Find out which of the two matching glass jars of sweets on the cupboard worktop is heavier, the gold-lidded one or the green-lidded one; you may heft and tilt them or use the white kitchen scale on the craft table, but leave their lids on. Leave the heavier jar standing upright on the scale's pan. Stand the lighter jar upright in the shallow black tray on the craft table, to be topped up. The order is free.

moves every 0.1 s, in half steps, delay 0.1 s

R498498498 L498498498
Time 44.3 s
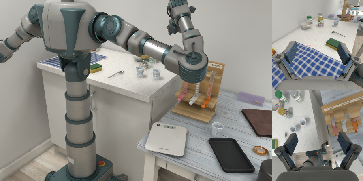C525 R555568545521577560573529437096e551567445 L384596649599512503501511401096e318602571

B498499496
B494498486
B488496472
B482494459
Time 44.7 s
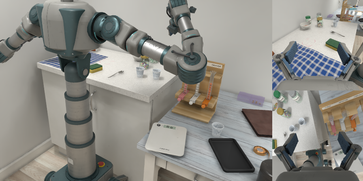C525 R555568538524578559570528434096e547567437 L388597649599512498497510401096e320602573

B477493448
B473492439
B470491432
L500496498 B468491428
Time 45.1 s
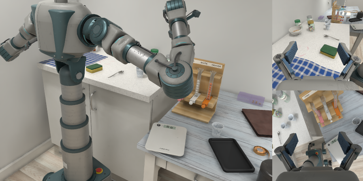C525 R553568503534577554557529423096e526567406 L409596643597512480479511403096e327602581

B467491426
B468491428
B471492434
R499496502 B474493441
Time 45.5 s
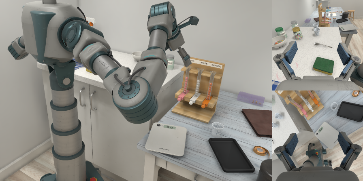C525 R541568463544577546539529413096e494567375 L430596630591512460459511410096e338602588

B478493451
B484494463
B490497477
B496499489
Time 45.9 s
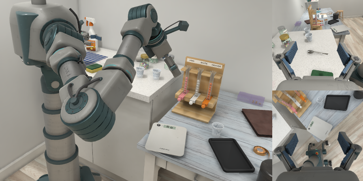C525 R531568443550577540529529409096e475567361 L441596622586512450448511415096e344602591

B501498491
B505494482
B508490469
B510487457
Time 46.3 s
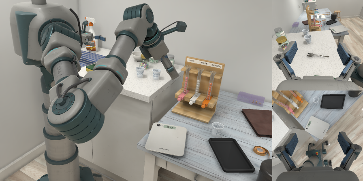C525 R530567437552577536523528407096e469567356 L450597621582511445444510418096e352602594

B512484446
B513481437
B514480430
B515479426
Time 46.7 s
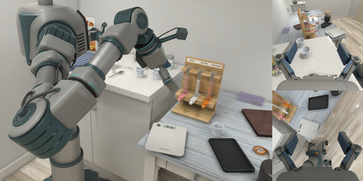C525 R527568410558577527505529404096e452567343 L483596606571512430429511430096e381602598

B516479426
B515480428
B514481432
B512483439
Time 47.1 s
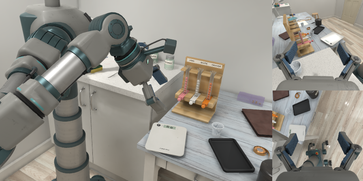C525 R517568381562577514485529406096e429567333 L516596582554512417416511447096e415602597

B511485448
B509488459
B506492472
B503496486
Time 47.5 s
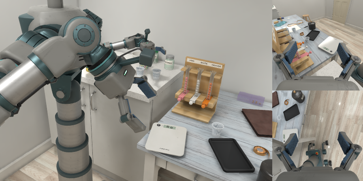C525 R508568365563577506473529408096e414567329 L533596564543512410410511458096e434602593

hold
hold
hold
hold
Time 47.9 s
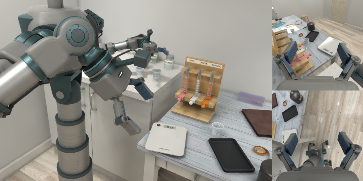C525 R507567365563577505472529408096e414566328 L533596564542512410409511459096e435602592

hold
hold
hold
hold
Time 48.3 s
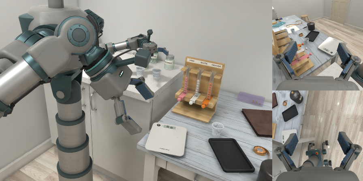C525 R507568365563577505472529408096e414567328 L533596564542512410409511459096e435602592

hold
L499498502
L505502510503496502500
L518512535508486510500e505496503
L532524571514474519500e510494507
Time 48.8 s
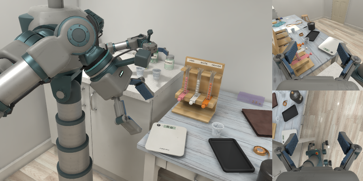C525 R507568365563577505472529408096e414567328 L534597566544514411410510457096e436602593

L545534611520462525500e516488513
L551538648522448531500e521484516
L547536684522434536500e522482517
L533532713520424535500e521478519
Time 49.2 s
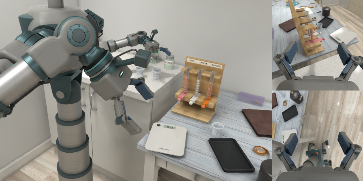C525 R507568365563577505472529408096e414567328 L544605592564537432427500431096e440599596

L512524730518416535500e521476519
L487514733514414533500e522474517
L465504721510414528500e521476516
L447500697507420522500e515478514
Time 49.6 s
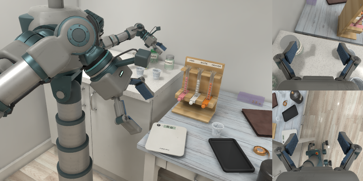C525 R507567365563577505472529408096e414567328 L545610641578560481479497402096e446593600

L439498666505430515500e512482510
L442496629504442512500e509482508
L452494588503456509500e506488506
L468494549504472505500e502496504
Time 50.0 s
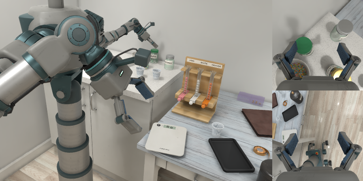C525 R507567365563577505472529408096e414567328 L533610674571569517525498403096e449589602

L485494519
L495496504502496501500
hold
hold
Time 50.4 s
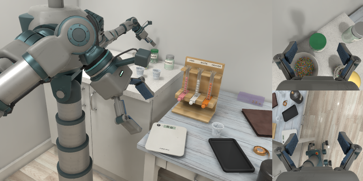C525 R507567365563577505472529408096e414567328 L531610679568570524533500406096e449589602

hold
hold
L497494498
L495492497
hold
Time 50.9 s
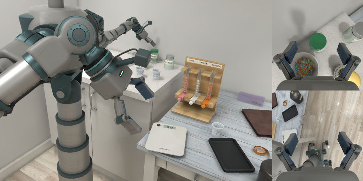C525 R507567365563577505472529408096e414567328 L531610678568570524533500406096e448589602

hold
L499498497500500500496
L506516499500498500500
L512538500500496500490
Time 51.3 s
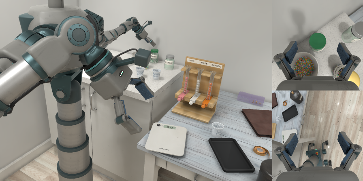C525 R507567365563577505472529408096e414567328 L531611678567570524534500406092e449589602

L517552504
L518556505501496498500
L517548504
L512540503500498500500
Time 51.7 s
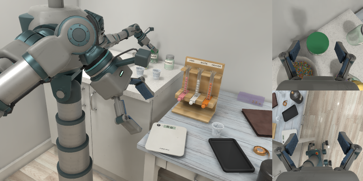C525 R507567365563577505472529408096e414567328 L535624680567569526536500407086e453591601

L511532502
L509530501
L508528503
L506522502
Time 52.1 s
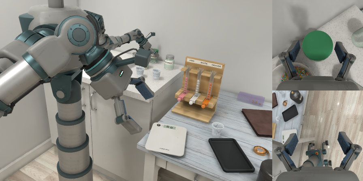C525 R507567365563577505472529408096e414567328 L538632681567570526537500407086e457592600

L503510499
hold
L498496499
L498496499500500500460
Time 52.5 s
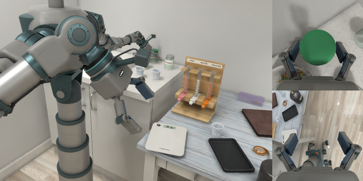C525 R507567365563577505472529408096e414567328 L538634681567570526537500407086e458592600

L498496499500500500460
L497496498500500500460
L497494498500500500460
L497494498500500500490
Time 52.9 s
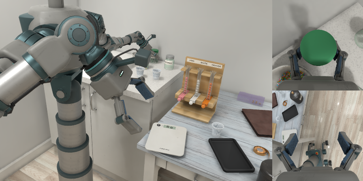C525 R507567365563577505472529408096e413567328 L538634681567570526537500407064e458592600

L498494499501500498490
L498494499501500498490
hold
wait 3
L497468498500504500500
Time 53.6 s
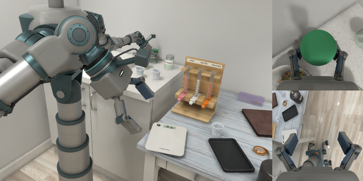C525 R507567365563577505472529408096e413567328 L539634681567569526537500407064e458592600

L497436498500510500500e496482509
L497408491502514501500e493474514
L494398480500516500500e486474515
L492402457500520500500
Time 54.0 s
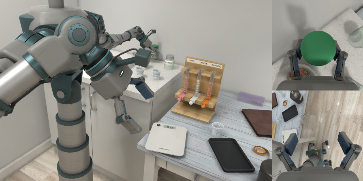C525 R507567365563577505472529408096e414567328 L538620680569569522530500405065e455588603

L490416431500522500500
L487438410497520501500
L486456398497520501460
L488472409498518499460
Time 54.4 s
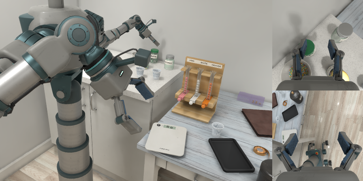C525 R507567365563577505472529408096e414567328 L537604664571570512516501401054e446591601

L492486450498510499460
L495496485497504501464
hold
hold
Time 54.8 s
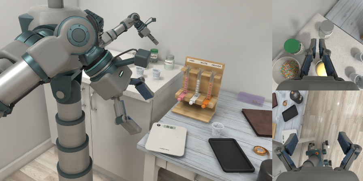C525 R507567365563577505472529408096e414567328 L535601655571570507510500400000e444593600

hold
L497496501500500500518
L495504516500494500500
L490512534500490500540
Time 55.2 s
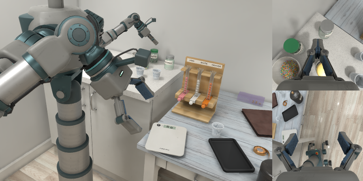C525 R507567365563577505472529408096e414567328 L535602656571570507510500401003e444593600

L484520554500484500540
L483524566501480498540
L482526567501480498529
L482522560500482500522
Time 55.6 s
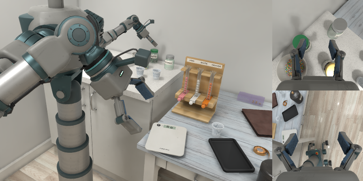C525 R507567365563577505472529408096e414567328 L533607668570570516522500402072e446591601

L487516546502486501500
L491510532503488499500
L492504516
L495498504
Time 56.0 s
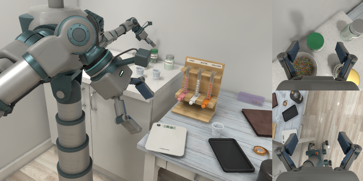C525 R507567365563577505472529408096e414567328 L530611677568570522531500405089e448589602

hold
hold
L504516501500500500497
L512538503500500500496
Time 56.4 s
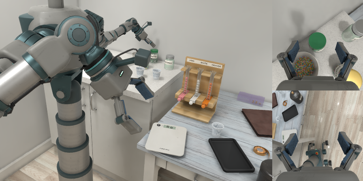C525 R507567365563577505472529408096e414567328 L531613678568570523532500405089e449590602

L517552504
L519554503
L515546503
L511536502
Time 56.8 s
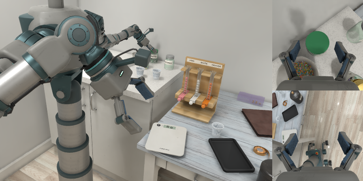C525 R507567365563577505472529408096e414567328 L535625680568569523532500405085e453591601

L511532502
L511530502
L509526501
L506520502
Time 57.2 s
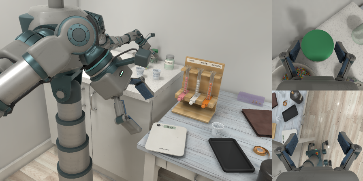C525 R507567365563577505472529408096e414567328 L537633680568569523532500405085e458591601

L502510501
hold
hold
L499496497500500500460
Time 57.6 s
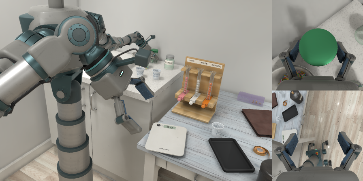C525 R507567365563577505472529408096e414567328 L538635681568569523532500405085e459591600

L499496497500500500460
L498494499500500500460
L497496498500500500460
L497496498500500500490
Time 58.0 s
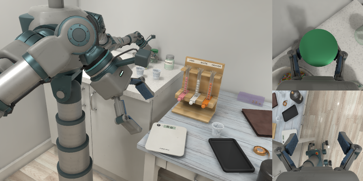C525 R507567365563577505472529408096e414567328 L538635681568570523532500405064e459591601

L497496498500500500490
L498496499500500500490
hold
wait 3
L497468498500504500500e499496502
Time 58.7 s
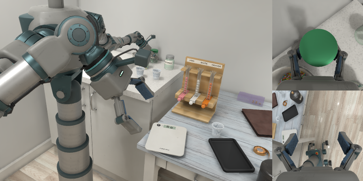C525 R507567365563577505472529408096e414567328 L538635681568570523532500405064e459591601

L498438496500508500500
L497410491500514500500
L494394480501518498500
L492396457501520498500
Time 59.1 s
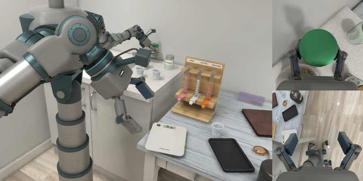C525 R507567365563577505472529408096e414567328 L538618679570569517523500403064e456587603

L490412431500520500500e466508497
L489434411500520500500
L487452399498520499500
L486464393498520499500
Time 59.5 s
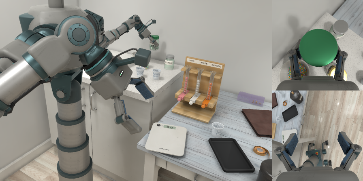C525 R507567365563577505472529408096e413567328 L536604661571570507509501400064e447592601

L486468390498520499500
L487474389498520499500
L491482386498522499500
L495492387498522499500
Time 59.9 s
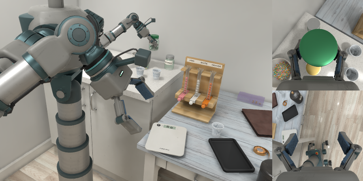C525 R507567365563577505472529408096e414567328 L534600638572569497495501400064e439598596

L500500387497522501500e485530476
L502506387500522500500
L505512386500520500500
L507518387498518499500
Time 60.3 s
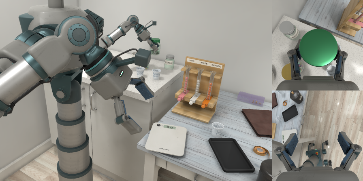C525 R507567365563577505472529408096e414567328 L535602614571570487481501402064e435604591

L509522391498518499500
L511526392500520500500
L511528392500520500500
L509528391498518499500
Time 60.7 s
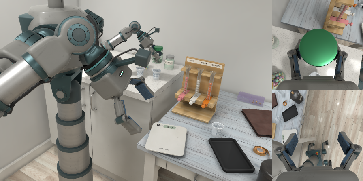C525 R507567365563577505472529408096e414566328 L537608590568570478468501405064e433609586

L509528391498518499500
L509526391498518499500
L511526392498518499500
L509526391500518500500
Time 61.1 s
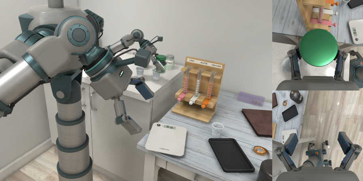C525 R507568365563577505472529408096e414567328 L539614570565570470458500409064e434612583

L506524392500516500500e519522482
L505524393500516500500e521524478
L503524392498516499500
L502522391498516499500
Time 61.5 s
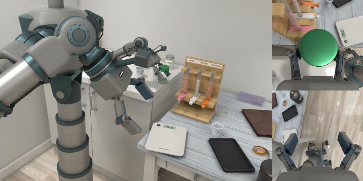C525 R507567365563577505472529408096e414567328 L542622544560570462446500416064e439617578

L502522391500516500500
L499522392500516500500
L496524392498516499500
L493524393498516499500
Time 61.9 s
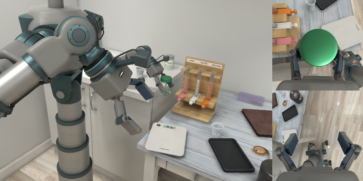C525 R507568365563577505472529408096e414567328 L542628520556570455437500422064e445622572

L491524394498516499500e528530449
L489522392500518500500e526530445
L489524392500518500500e526526445
L486524393498516499500e523524446
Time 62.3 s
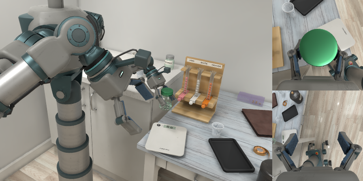C525 R507568364563577505472529408096e414567328 L541634497550570449428500431064e451628561

L484526396498516499500e520524444
L483530398500518500500
L482536403500518500500
L487550425498514499500
